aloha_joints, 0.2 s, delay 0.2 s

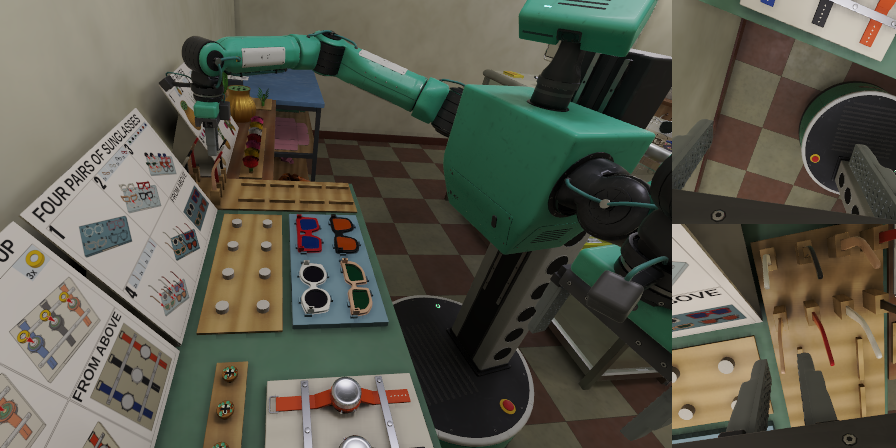R joints 107 37 -105 71 -76 91 -138, 714 -299 153, 0 -1 -100, -18 -98 1, 22. L joints 19 115 -4 125 118 -90 30, 367 446 223, 0 0 -100, 0 -100 0, 110. Torso joints 476. Base. Camera 710 564 524, -31 -77 -57, -95 30 11
[0.340, 1.999, -0.073, 2.182, 2.067, -1.566, 0.521, 1.00, 1.868, 0.651, -1.826, 1.236, -1.331, 1.584, -2.404, 0.20, 0.476, 0.000, 0.000, 0.000]

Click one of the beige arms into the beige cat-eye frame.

[0.338, 1.999, -0.072, 2.181, 2.067, -1.566, 0.521, 1.00, 1.839, 0.654, -1.830, 1.252, -1.347, 1.551, -2.392, 0.20, 0.476, 0.000, 0.000, 0.000]
